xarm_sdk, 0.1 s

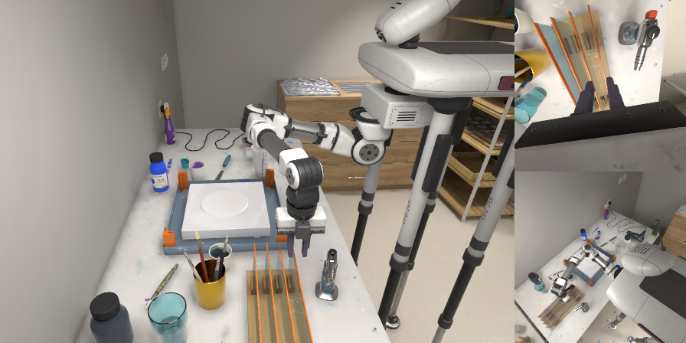R 518 337 214, 0 0 -100, -100 3 0, 24. Base. Camera 675 951 797, -8 -87 -50, -100 8 1
arm.set_servo_cartesian([517.8, 336.7, 213.8, 179.8, -0.1, -91.8])
arm.set_gripper_position(184)
base.move(0.0, 0.0, 0.0)

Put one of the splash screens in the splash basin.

arm.set_servo_cartesian([514.6, 387.5, 199.8, 179.9, 0.1, -91.8])
